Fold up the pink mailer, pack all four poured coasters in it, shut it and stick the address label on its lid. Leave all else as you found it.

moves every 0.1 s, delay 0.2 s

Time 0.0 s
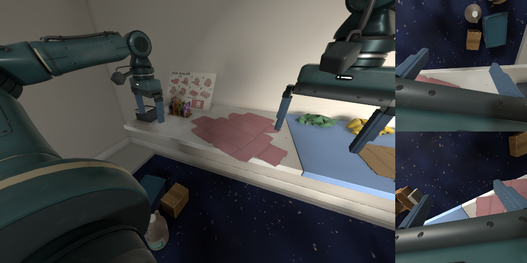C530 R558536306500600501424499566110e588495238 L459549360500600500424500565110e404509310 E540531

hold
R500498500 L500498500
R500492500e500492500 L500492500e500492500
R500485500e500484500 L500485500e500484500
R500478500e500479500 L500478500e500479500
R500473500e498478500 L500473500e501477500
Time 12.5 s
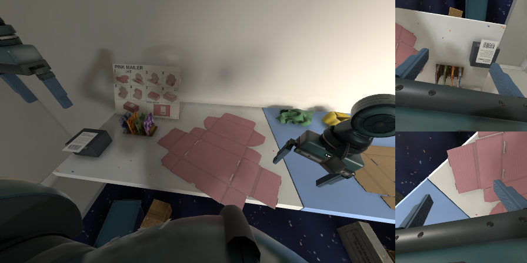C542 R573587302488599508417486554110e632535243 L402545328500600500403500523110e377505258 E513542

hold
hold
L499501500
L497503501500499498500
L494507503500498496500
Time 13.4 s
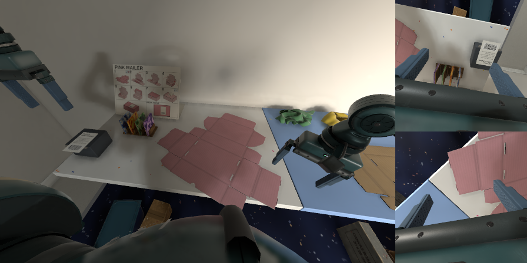C542 R573588302488599507418486555110e631535244 L399549329507600501402507519110e375509258 E513542

L496534513499496488500e491539509
L502538517499497487500e494540515
L510541520498499487500e497542521
L519543524497501488500e502542527
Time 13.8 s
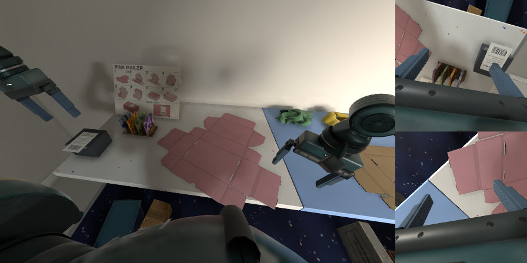C542 R573588302488599507418486555110e631535244 L396562334525597501404525513110e371523260 E513542

L529542527497503489500e507540533
L538541529496505491500e513535538
L546535531497508494500e519527542
L551528531499510497500e524520545
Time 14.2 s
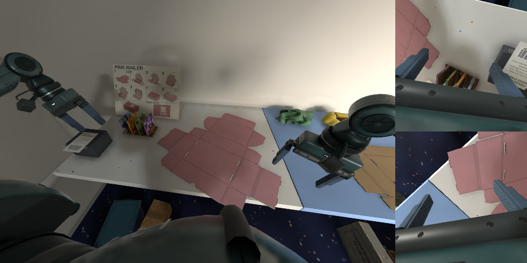C542 R573588302488599507418486555110e631535244 L405581344542591495410542513110e372541272 E513542

L554523530499511500500e528512544
L554517529500511502500e532505545
L553509527502512505500e534497542
L549503525503512508500e535491537
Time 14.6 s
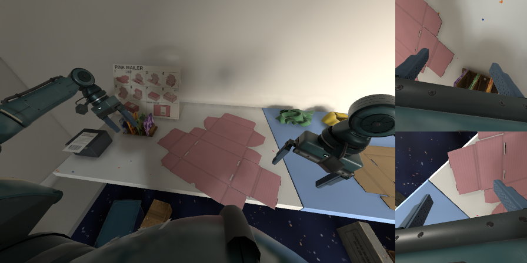C542 R573588302489599507418486555110e631535244 L427593357544589486415546525110e382550291 E513542

L543498523505511509500e535484535
L537495521506509510500e532481528
L531491519506508510500e530482522
L524489517506507510500e527481519
